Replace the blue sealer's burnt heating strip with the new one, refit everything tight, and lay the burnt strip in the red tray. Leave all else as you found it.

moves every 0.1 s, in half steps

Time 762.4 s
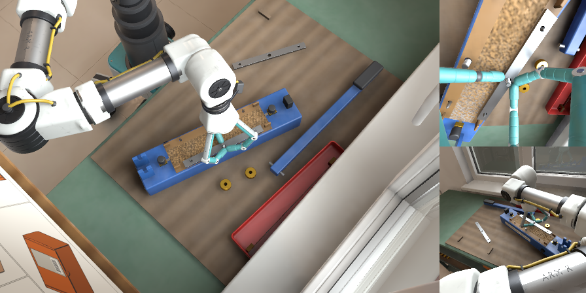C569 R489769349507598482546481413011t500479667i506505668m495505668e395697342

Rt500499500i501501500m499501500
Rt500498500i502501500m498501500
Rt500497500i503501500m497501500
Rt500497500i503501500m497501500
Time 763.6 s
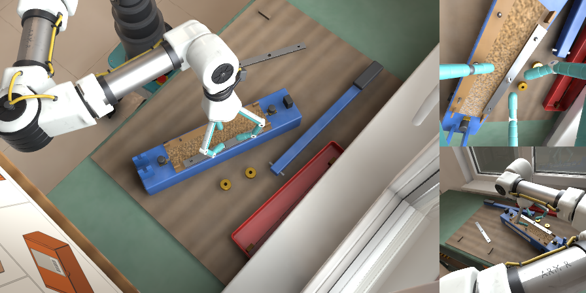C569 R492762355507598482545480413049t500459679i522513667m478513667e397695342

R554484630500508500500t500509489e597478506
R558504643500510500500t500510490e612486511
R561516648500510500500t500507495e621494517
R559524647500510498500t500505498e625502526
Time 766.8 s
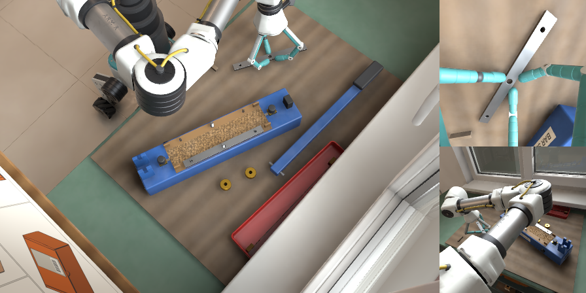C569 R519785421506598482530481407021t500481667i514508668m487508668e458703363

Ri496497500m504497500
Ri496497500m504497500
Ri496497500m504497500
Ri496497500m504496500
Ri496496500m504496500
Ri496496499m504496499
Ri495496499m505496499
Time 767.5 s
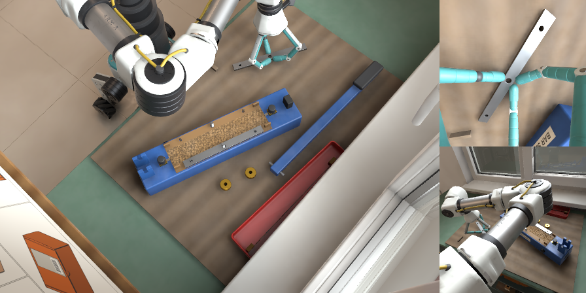C569 R519785421506598482530481407015t500480667i508506668m492506668e458703362

Ri495496499m505496499
Rm504495499
Ri496495499m504495499
Rt500502499i498496498m502496498
Rt500505498i495495496m505495496
Rt500506497i495495495m506495495
hold
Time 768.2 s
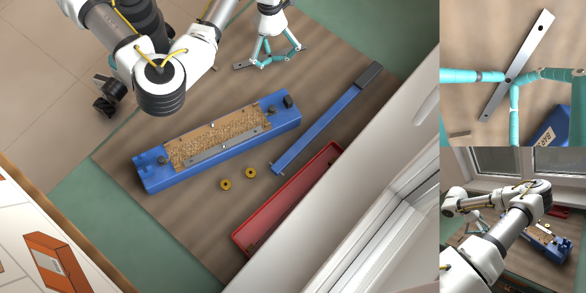C569 R519785421506598482530481407011t500479667i506506668m495506668e458703362

hold
R499492504m505494496
R499482504
R499474504
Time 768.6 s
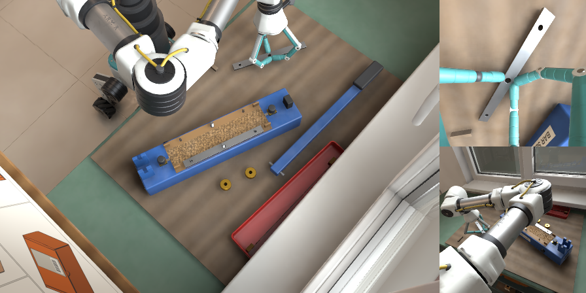C569 R519784421506598482530481407011t500479667i506505668m495506668e459703363

R500470502
R500476502
hold
hold
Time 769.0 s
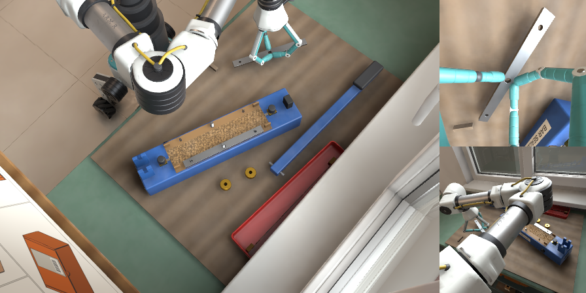C569 R519781421506598482530481407011t500479667i506505668m495506668e458701362

hold
R490484488500498500500
R478468471e461478471
R458454438500496500500e430468453
R441446412500494500500
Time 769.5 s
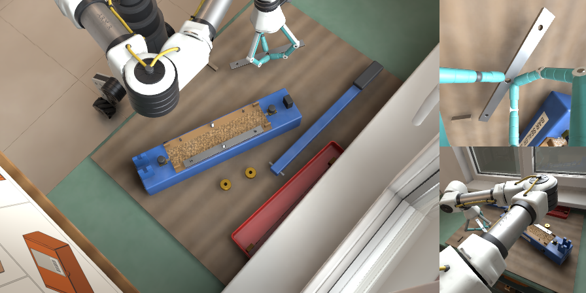C569 R516777416507598482531480407011t500479667i506505668m495506668e454698359

R428448393500494502500
R422448384500492502500
R421454381498492502500
R419456381498492502500e353484453
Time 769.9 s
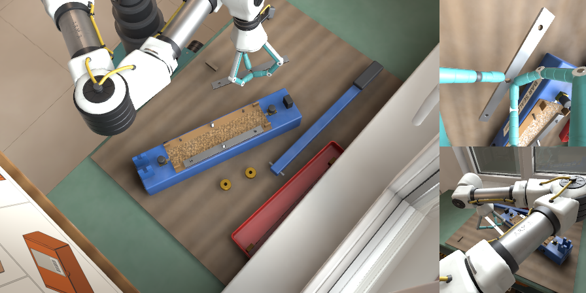C569 R504769397507598482535481409011t500479667i506505668m495506668e432694348

R419460379498492502500e349488462
R419462379498494502500e348492472
R421470381498494502500e351504481
R425476388498494502500e361510489
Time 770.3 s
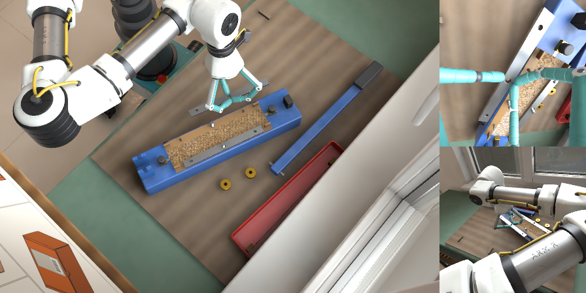C569 R491763376508598482539480410011t500479667i506505668m495506668e407693342

R439492412500494502500e390512497
R458504438
R478508469
R490504488
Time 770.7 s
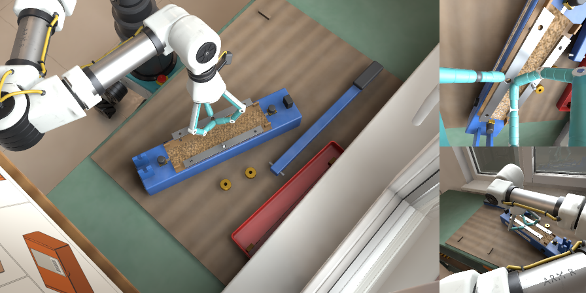C569 R482763364508598482542481411011t500479667i506505668m495506668e392694342

R498498500498500500500
R500496502
hold
hold
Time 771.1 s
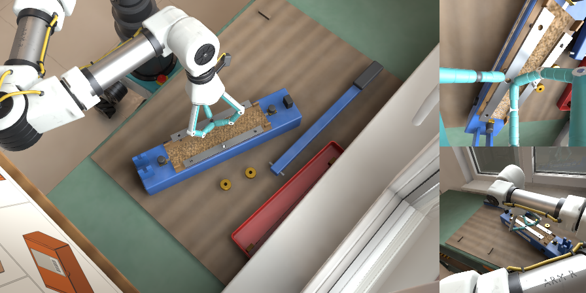C569 R482763363508598482542480411011t500479667i506505668m495506668e392695342

R500500502
R500504502
R499510504502498500500
R499512504
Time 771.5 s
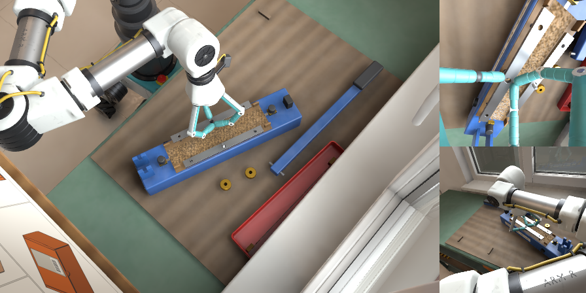C569 R482764363508598482542480412011t500479667i506505668m495506668e392695342

R499512504
R500512502
R500512502i494496496
R500512502
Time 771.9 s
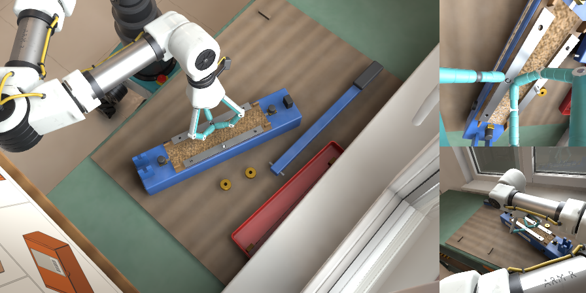C569 R482767363508598483543481412011t500479667i506505668m495506668e391696342

R499512504
R499512504
R499512504
hold
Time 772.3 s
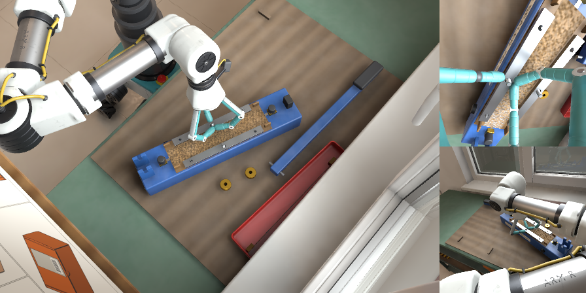C569 R482769363508598483543481412011t500479667i506505668m495506668e391697342

hold
R500496502
hold
hold
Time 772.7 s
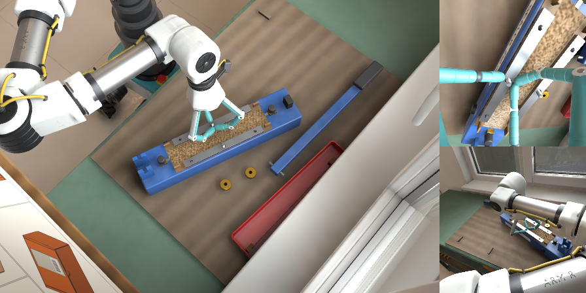C569 R482769363508598483543481412011t500479667i506505668m495506668e391697342

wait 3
R501498504t500504498i495497497m504496497
Rt500502499i498499499m502498499
Rt500499500i501500500m499500500
Rt500499500i501501500m499501500
Rt500498500i502501500m498501500
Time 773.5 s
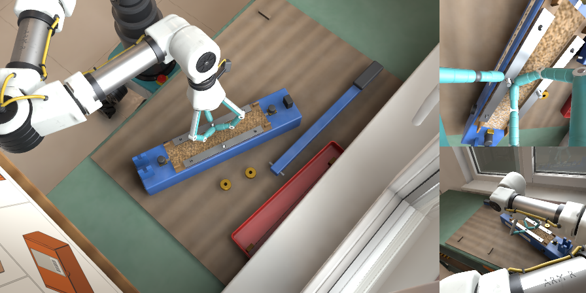C569 R482769363508598483543481412013t500478667i506506668m494506668e391697342

Rt500498500i503501500m497501500
Rt500495500i506503500m494503500
Rt500491507i514507500m486507500
Rt500493504i513506500m487506500
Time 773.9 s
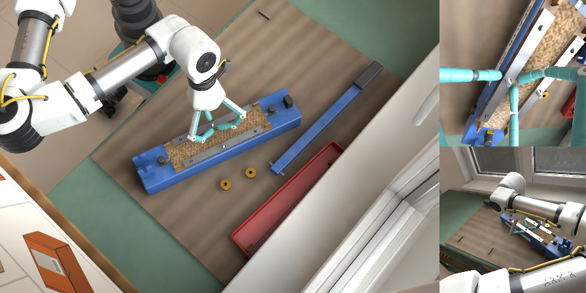C569 R482769363508598483543481412027t500472668i513509668m487510668e392697342

R500492502t500498499
R500476502t500502496m496501500
R500456502t500504497
R499436504t500504500
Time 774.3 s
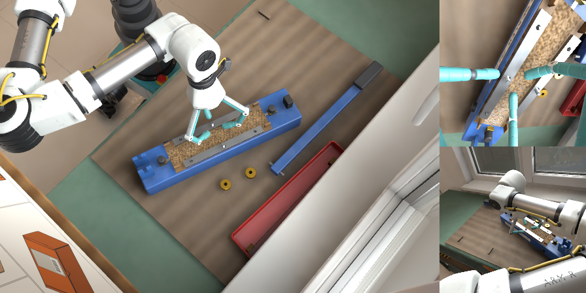C569 R482767363508598483543481412041t500471668i522513668m478513668e391696342

R499426504t500503500
R499432504
R500448502
R500470502
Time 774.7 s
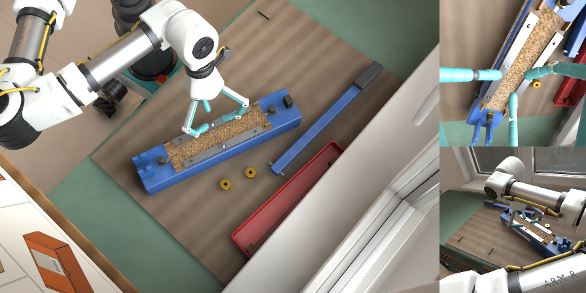C569 R482756363508598482543481412039t500474668i522513668m478513668e392693342

hold
hold
hold
hold
Rt500494507i505502507m495502507
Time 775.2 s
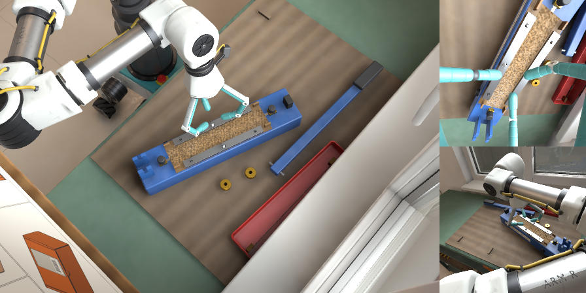C569 R482754363508598483543481412039t500474668i522513668m477513668e392692342

Rt500474522i521512522m479512522
Rt500450530i543524530m457524530
Rt500444522i546526523m454526523
Rt500464509i537521509m463521509
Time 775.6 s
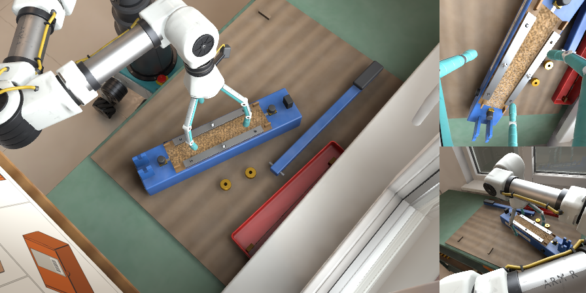C569 R482754363508598483543481412152t500416700i571540700m429540700e392692342

Rt500481501i519511501m481511501
Rt500492499
hold
R500496502t500501500i498499500m502500500
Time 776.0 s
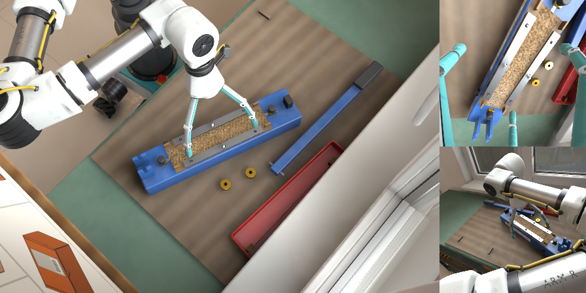C569 R482754363508598483543481412175t500404699i583548700m416548700e392692342

R502486490502484500500t500508500i493496500m507497500
R503476474504462503500t500513500i490494500m510494500
R508472451507430506500t500512500i490495500m509494500e467496503
R512478431509400508500t500512500i490495500m509494500
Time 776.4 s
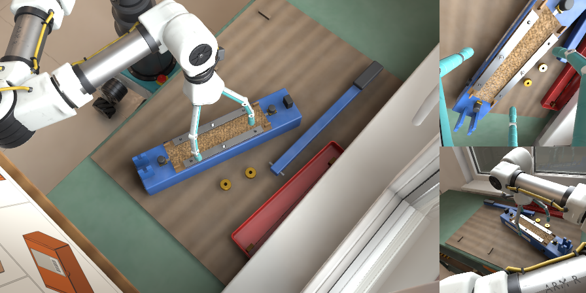C569 R483751358510599487564484424152t500418699i571541700m428541700e389692342

R518486416510380512500t500512500i490495500m510495500
R519496408507370514500t500512500i491494500m509495500
R522504406505366515500t500512500i491494500m510495500
R524510407501362515500t500512500i490494500m509494500e542502496
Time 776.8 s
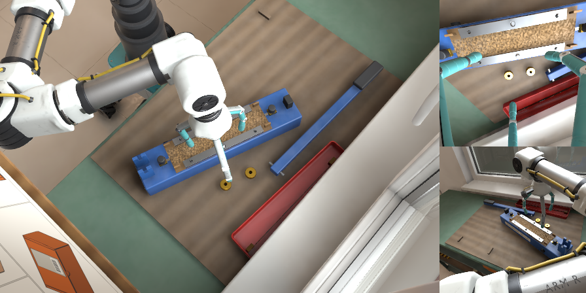C569 R486751343507600499599493487123t500434699i559534700m440535700e390693342

R521518419499378514500t500512500i490495500m509494500
R516526436498402512500t500512500i490495500m510494500
R510526461496436507500t500512500i490494500m510495500
R504516482497466504500t500512500i490494500m510495500
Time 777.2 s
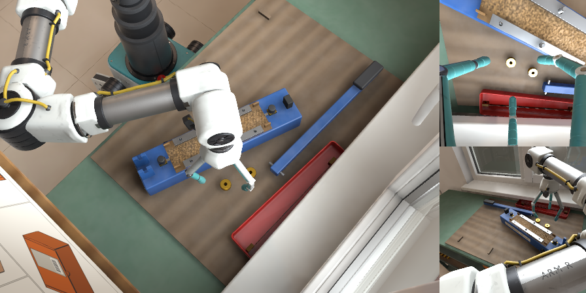C569 R489756333500600501592499539094t500450699i547527700m452528700e397693342

R501504496t500512500i490494500m510494500
Rt500512500i490494500m510494500
Rt500512500i490494500m510494500
Rt500512500i490494500m511494500
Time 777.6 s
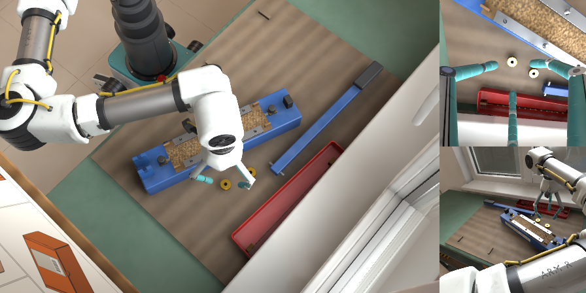C569 R489756332500600500591500542064t500465699i534520700m464521700e397694342

Rt500511500i489494500m511494500
Rt500505500i489494500m511494500
Rt500504500i495497500m505497500
Ri496498500m505497500
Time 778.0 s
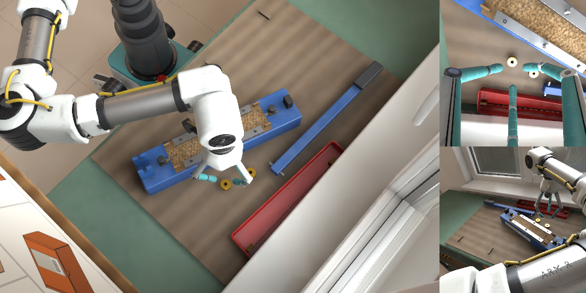C569 R489756332500600500591500542042t500474699i524514700m475514700e397694342

Rt500505499i496497498m505497498
Rt500508498i490494497m510494497
Rt500499500i500499500m501500500
Ri503502501m497501501
